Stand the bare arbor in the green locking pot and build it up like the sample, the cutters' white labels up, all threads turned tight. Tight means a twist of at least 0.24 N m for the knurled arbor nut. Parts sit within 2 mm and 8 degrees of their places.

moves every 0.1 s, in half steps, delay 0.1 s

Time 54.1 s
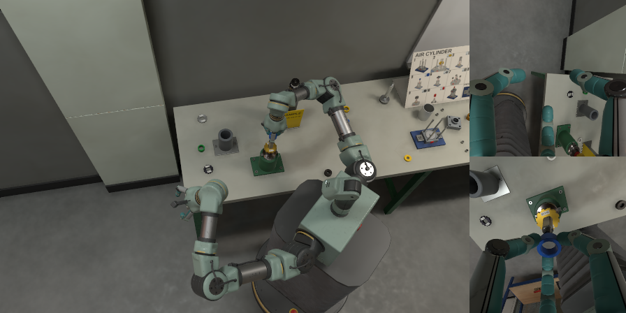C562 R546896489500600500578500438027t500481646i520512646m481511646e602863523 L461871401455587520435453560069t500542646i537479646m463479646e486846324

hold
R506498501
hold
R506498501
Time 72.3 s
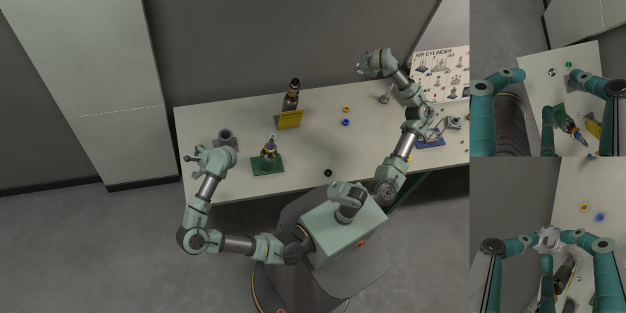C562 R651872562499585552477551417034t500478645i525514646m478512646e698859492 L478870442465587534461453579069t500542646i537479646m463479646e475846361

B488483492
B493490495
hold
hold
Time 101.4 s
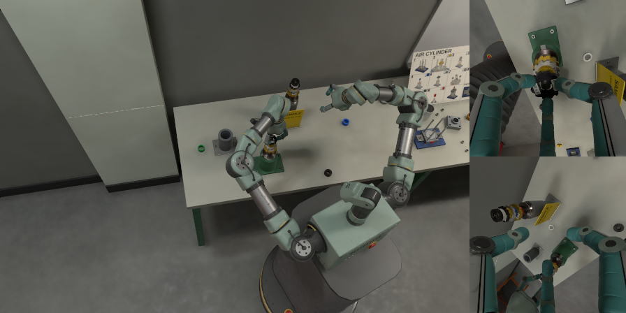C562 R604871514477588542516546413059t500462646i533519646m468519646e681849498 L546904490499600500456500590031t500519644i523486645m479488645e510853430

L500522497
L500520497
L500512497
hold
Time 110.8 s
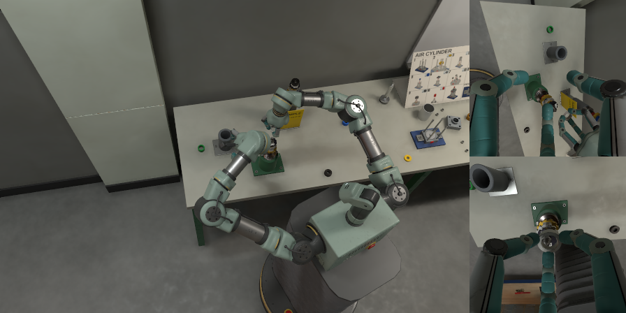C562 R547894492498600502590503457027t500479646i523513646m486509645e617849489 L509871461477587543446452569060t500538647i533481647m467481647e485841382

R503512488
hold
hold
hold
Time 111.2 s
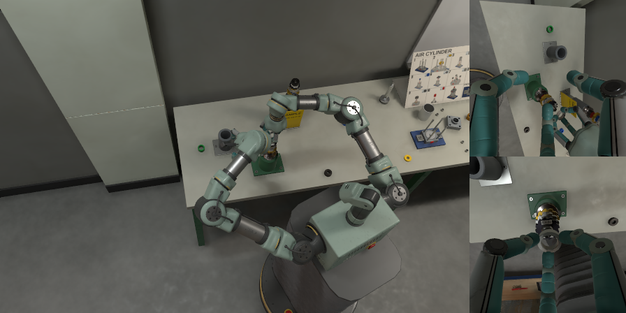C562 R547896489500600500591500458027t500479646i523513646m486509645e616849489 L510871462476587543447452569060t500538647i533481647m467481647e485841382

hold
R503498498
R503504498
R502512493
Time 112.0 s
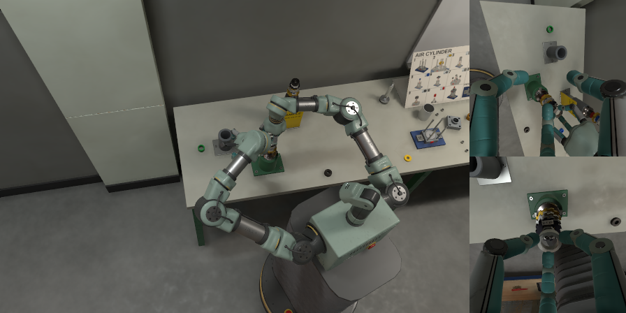C562 R546900488500600500591500458027t500479646i523513646m486509645e616854491 L509871461476587543447452569060t500538647i533481647m467481647e485841382

R502522496
R503520498
R503522498
R504522499
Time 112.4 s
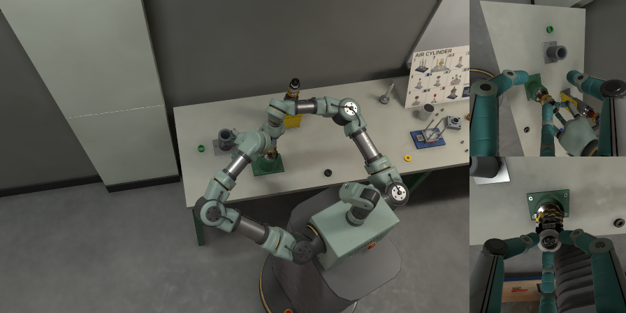C562 R546905488500600501591500458027t500479646i523513646m486509646e616857492 L509871461476587543447452569060t500538647i533481647m467481647e485841382

R504516499
R503510498
hold
hold
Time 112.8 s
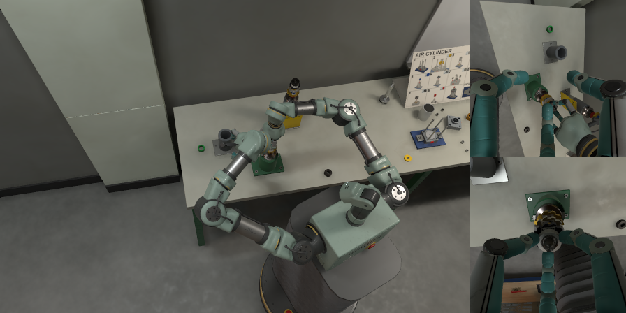C562 R546907488500600501591501458027t500478646i523512646m486509646e616858493 L509871461476587543447452569060t500538647i533481647m467481647e485841382

R502502499t500506497i491494496m506497497 L489498488499496498500
Rt500501500i499500500m500500501 L473498477496492498500
Rt500499500i501501500m499501500 L449496461495484496500
R503498498t500498500i502501500m497501500 L433496450492478496500
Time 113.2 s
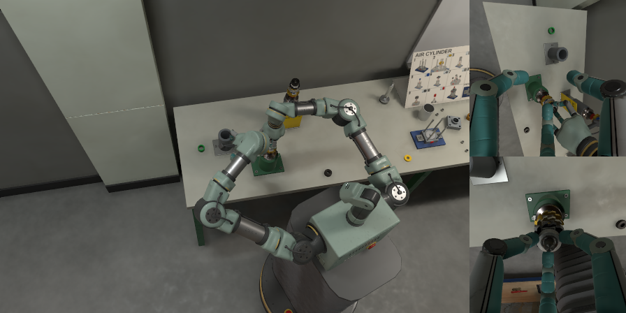C562 R546907488500600501591501458029t500477647i524513646m485509646e616858492 L506871459476588541444453568060t500538647i533481647m467481647e484842378

R503484498t500497500i503502500m496502500 L425496441497472500500
R504462499t500492500i507504500m488506500 L425498441502472503500
R506430498501496504500t500491500i508505500m487507500 L438496449506478505500
R516410495505490506500i504503500 L456496460504484505500
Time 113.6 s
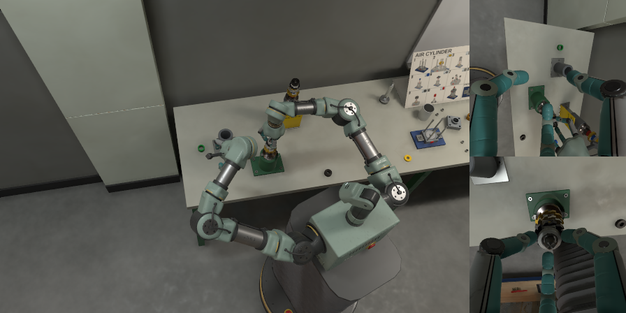C562 R546904488500600501591500458042t500471647i529516646m478513646e616854491 L492871448470589536433454558060t500538647i533481647m467481647e481844367

R544416493513482518500i499500500 L479496478502492503500
R572434490522476526500
R593466489529472533500
R599498487534468532500
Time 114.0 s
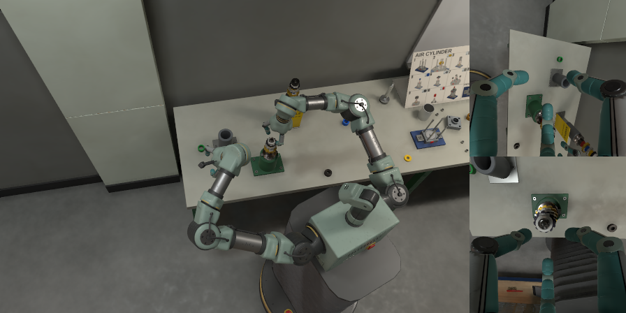C562 R554890487487599510594515470052t500466647i530517646m471517646e632848496 L487871444467587536431452554060t500538647i533481647m467481647e481845364

R601526483537466530500e619542544
R602546480539462519500
R606560479538456507500
R610574481532452494500
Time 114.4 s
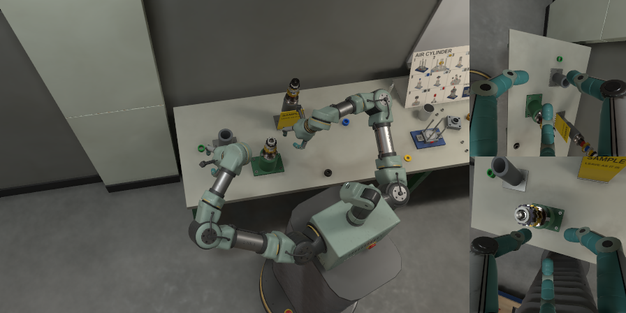C562 R572895485466590527593536498052t500466647i530517646m471517646e654854502 L487871445467588535431452554060t500538647i533481647m467481647e481845364

R611582483526450481500
R608588485514450468500
R601590486503448456500
R595594488489448451500
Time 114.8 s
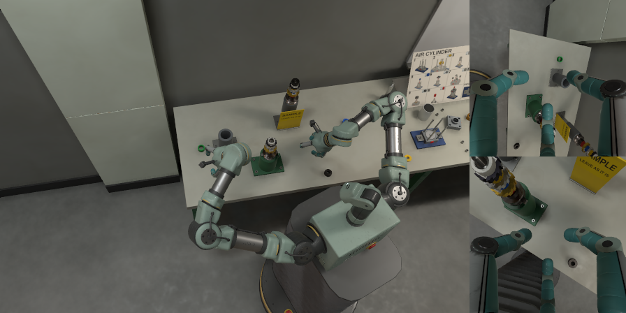C562 R592910482469590530592521532052t500466647i530517646m471517646e669860504 L487871445467587535431452554060t500538647i533481647m467481647e481845364

R589596490479448451500
R585600490473452456500
R580604491473454463500
R571602493478460474500
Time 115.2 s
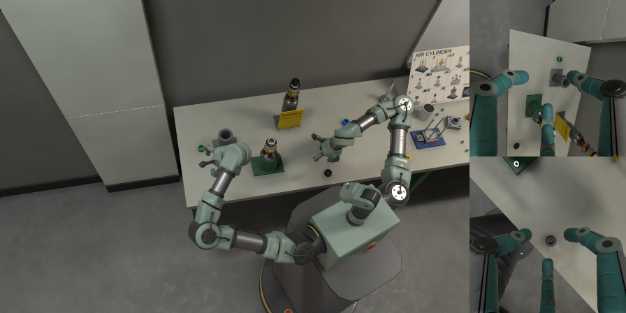C562 R610932479493599508578500563052t500466647i530517646m471517646e678869504 L487871445467588535431452554060t500538647i533481647m467481647e481845364

R559598492484466485500
R540582493491476491500
R524564495495484496500
R510536497499492498500
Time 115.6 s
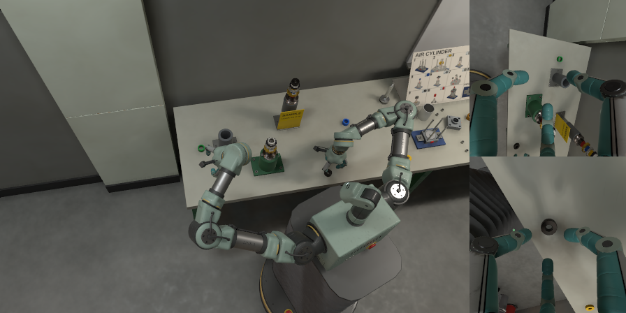C562 R618947478500600500566500575052t500466647i530517646m471517646e683878504 L487871445467587535431452554060t500538647i533481647m467481647e481845364

R503514498500496500500
hold
hold
hold
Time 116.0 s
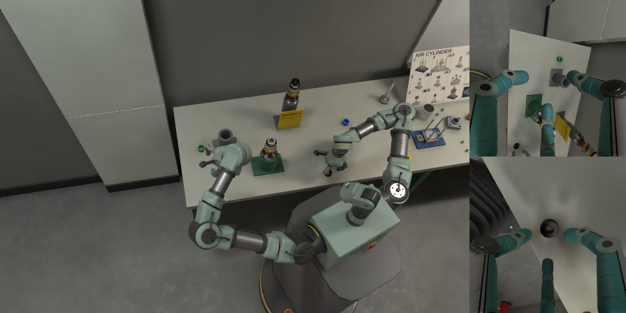C562 R619950478500600500564500577052t500466647i530517646m471517646e683880504 L487871445467588535431452554060t500538647i533481647m467481647e481845364

hold
R500498500
hold
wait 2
R500516500
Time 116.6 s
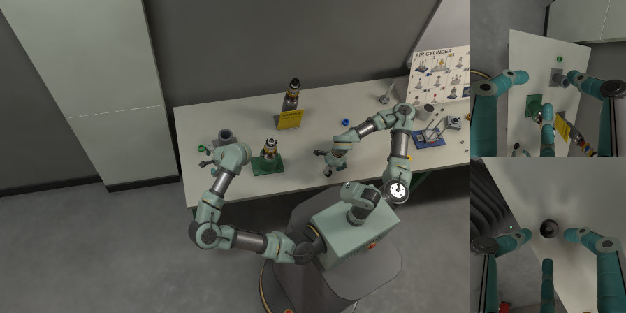C562 R619950478500600500564500577052t500466647i530517646m471517646e683880504 L487871445467588535431452554060t500538647i533481647m467481647e481845364

R501536502
R501554502
R503558500
R502552499
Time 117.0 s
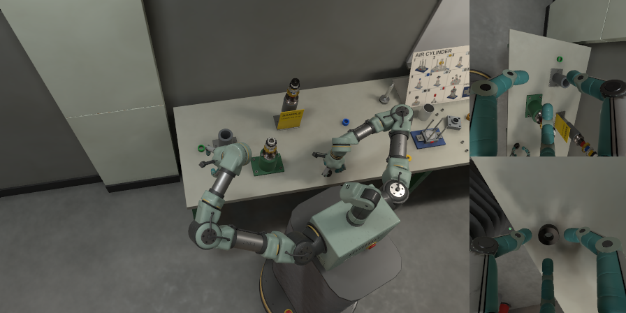C562 R619959479500600499564500577052t500466647i530517646m471517646e683885504 L487871445467588535431452554060t500538647i533481647m467481647e481845364

R502538499
R502522499
hold
hold
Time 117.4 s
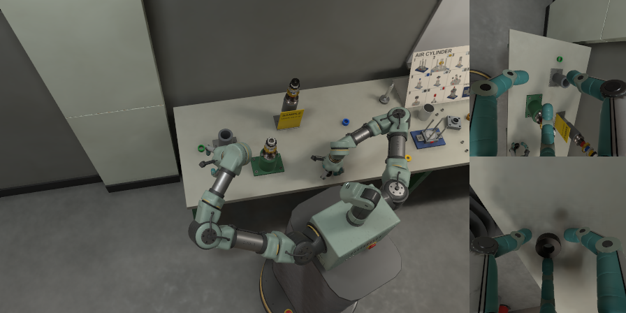C562 R619964479500600500564500577051t500466646i529517646m470517646e682889504 L487871445467588535431452554060t500538647i533481647m467481647e481845364

Ri500500501m500500501
hold
Rt500504500i497498501m503499501
Rt500505500i496498500m504498500
Rt500505500i495497500
Rt500505500i495497500m505497500
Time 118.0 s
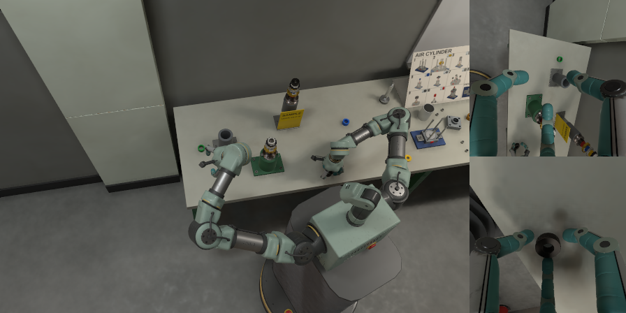C562 R619964479500600500564500577044t500471646i527515647m473516647e682888504 L487871445467588535431452554060t500538647i533481647m467481647e481845364

Rt500505500i496498500
Rt500505500i496498500m504498500
Rt500505500i496498500m504498500
Rt500505500i496498500m504498500
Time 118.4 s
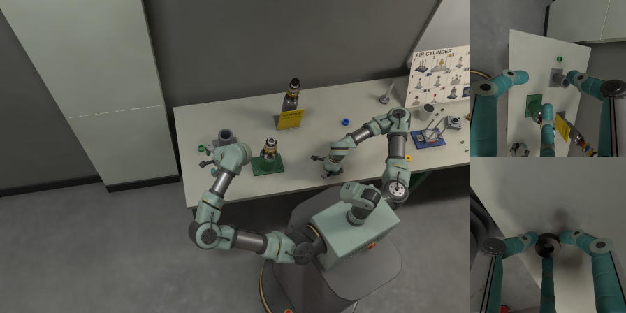C562 R619964479500600500564500577034t500477647i522513646m477514646e682888504 L487871445467588535431452554060t500538647i533481647m467481647e481845364

Rt500499500i496498500m501499500
Rt500501500i499499500
Rt500507497i492495496m509494496
Rt500514494i485491492m516490492
Rt500517492i480488489m521488489
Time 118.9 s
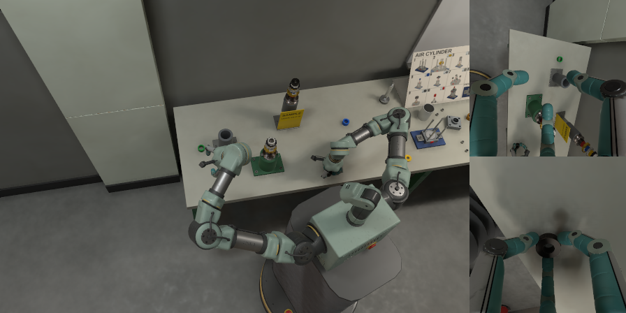C562 R619964479500600500564500577031t500479646i520512646m478513646e682889504 L487871445467588535431452554060t500538647i533481647m467481647e481845364

Ri481489490
Rm520489490
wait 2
R502480499
R500458500503496500500
